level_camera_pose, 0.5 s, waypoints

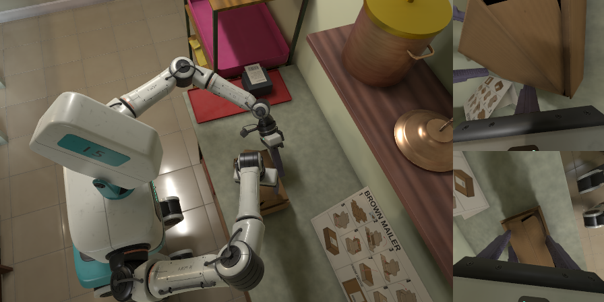R 145 1097 413, 23 97 8, -96 21 20, 95. L 229 1155 496, 33 69 -64, -16 72 68, 0. Base. Camera 1215, 2 89 45, 100 -2 0
R536774353523597508404521520095 L557789374533569436484572568000 B500500500

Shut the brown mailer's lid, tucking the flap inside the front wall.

R534779352523597508404521520094 L558788376533569436483571568000
